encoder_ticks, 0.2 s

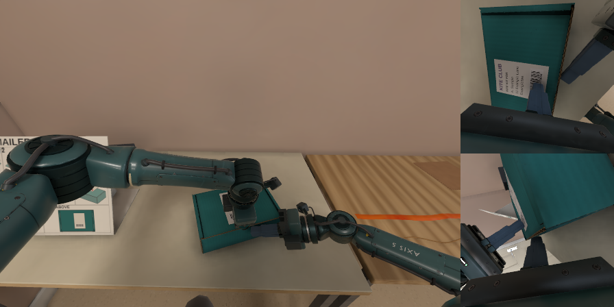R joints 11 60 -41 114 -60 31 -167, 385 -122 66, 28 90 -34, -10 -32 -94, 0. L joints 90 0 -103 92 72 -78 6, 430 -82 87, 29 0 -96, -96 -1 -29, 0. Torso joints 325. Base. Camera 116 -13 529, 81 -12 -58, -14 -99 0
2174,2734,1584,3348,1366,2405,153,0,3068,2052,876,3096,2869,1160,2116,0,325,0,0,2048

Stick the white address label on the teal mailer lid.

2167,2755,1591,3370,1369,2396,162,15,3075,2047,886,3117,2878,1144,2134,15,325,0,0,2048
